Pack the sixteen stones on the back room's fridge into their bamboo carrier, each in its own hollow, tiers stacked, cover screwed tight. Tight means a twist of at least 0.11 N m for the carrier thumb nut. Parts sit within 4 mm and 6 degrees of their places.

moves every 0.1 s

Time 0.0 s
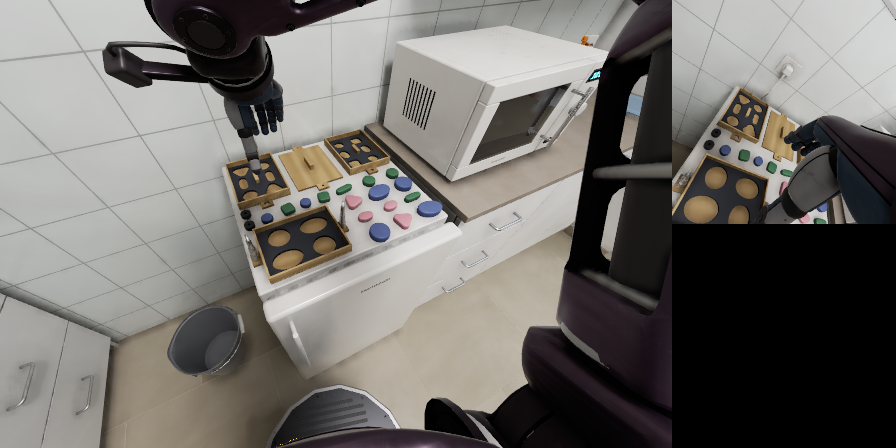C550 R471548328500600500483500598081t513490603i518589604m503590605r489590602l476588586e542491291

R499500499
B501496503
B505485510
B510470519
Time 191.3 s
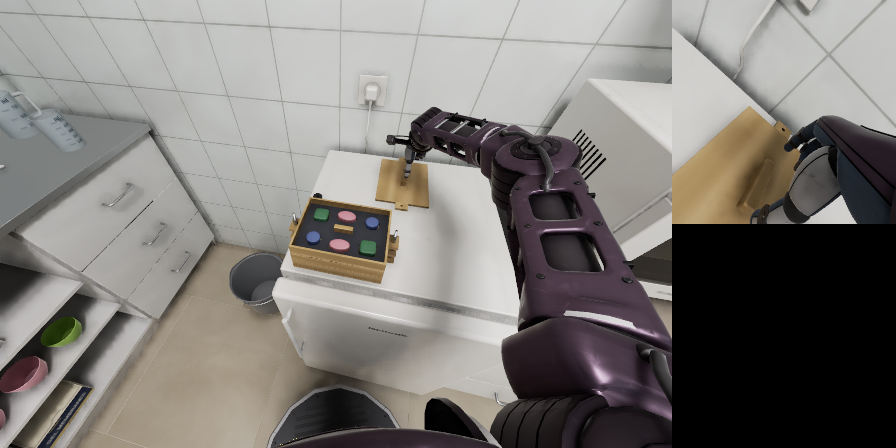C550 R553611402500600500521500598047t513499604i513580605m505537562r492533555l482533550e565552315

R499523499t500505500i500496500e493512502
R499518499e494511502
R499513499t500505500i500496500
R500505499500500500500t500505500i500496500
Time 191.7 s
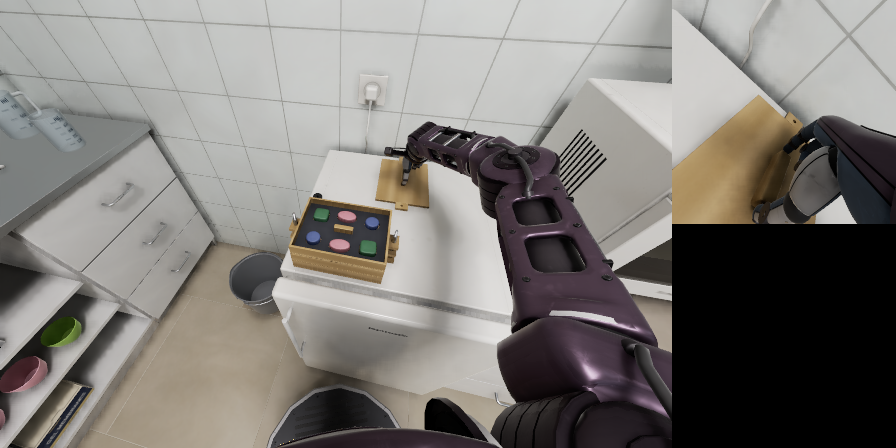C550 R553620402500600500521500598041t513503604i513576605m505537562r492533555l482533550e563556316

Rt499500500i500496500
Ri500496500
Rt500505500i500496500
Rt501515500i501487500m500500498r500501498l500500498
Rt502523498i502479498m500500497r500500497
Rt502524498i502478498l501500498
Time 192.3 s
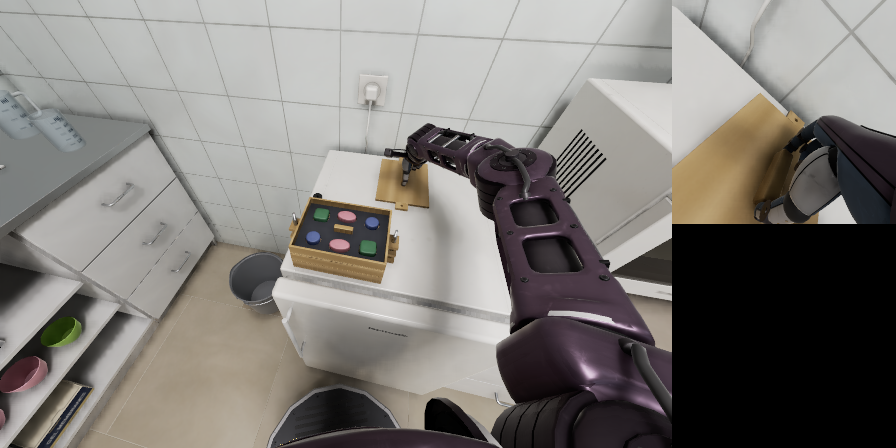C550 R553621402500600500521500598037t513505604i513573605m505537560r492534554l482533549e562557316

R498493498500499500500t501525497i501477497m500500497r500500498l501501498
R497483496500498500500t501524497i501476497r500500498
R493471491500494500500m500500497r500500498l500500498
R487461483500488500500r500500498l500500498
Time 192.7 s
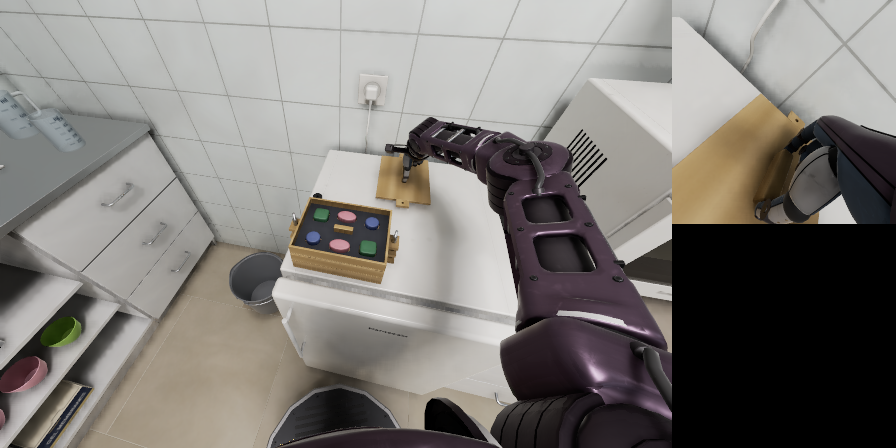C550 R552615400500600500517500598036t512506605i512573605m505537557r492534551l482534546e566552314

R481457474500482500500
R476459468500477500500m500500498r500500498l500500498e531471482
R473463464500474500500e528476482
R470467462500472500500e525482482
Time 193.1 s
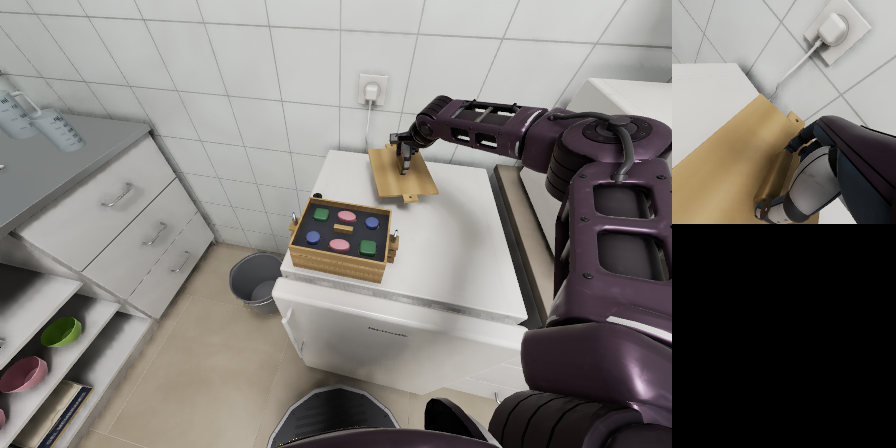C550 R545601391501600500493500600036t512506605i512573605m505537555r492534549l482534544e578541308

R469471461499470501500m500501498r500501499l500501499e521488484
R468475459499468500500
R468478458499467500500
R467480457499467500500
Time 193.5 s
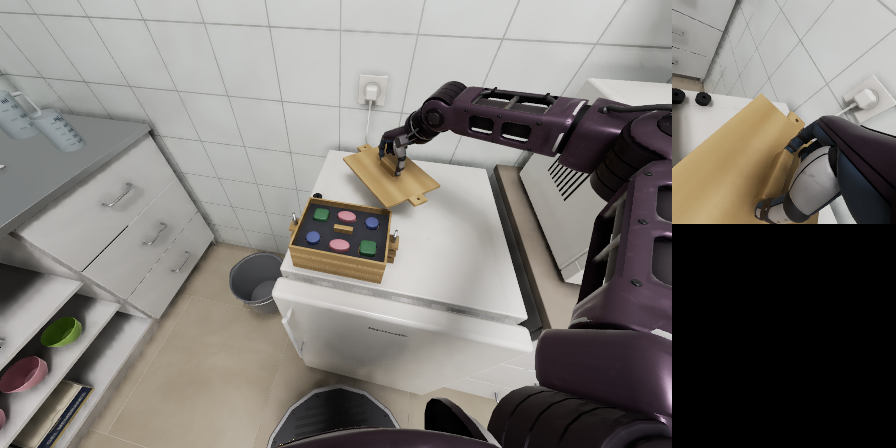C550 R531590374501600501448500586037t513506605i512573605m505538553r492534548l482535543e585537302

R466483457499467501500r500501499
R465487456499468501500
R465493455500469500500e502499498
R465498454500471500500
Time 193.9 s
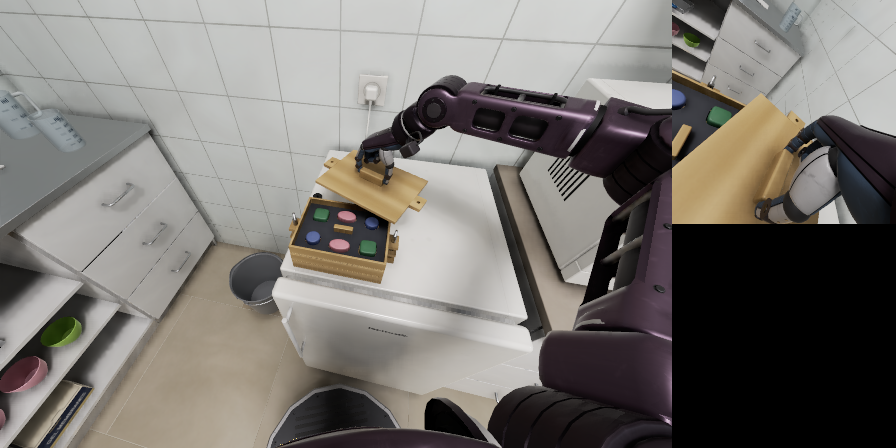C550 R518585357501600501417500555037t513506605i512573605m505538553r492535547l482535543e588537301

R466504456499474500500
R468511459499478500500
R473516466499483501500
R480516476499488501500
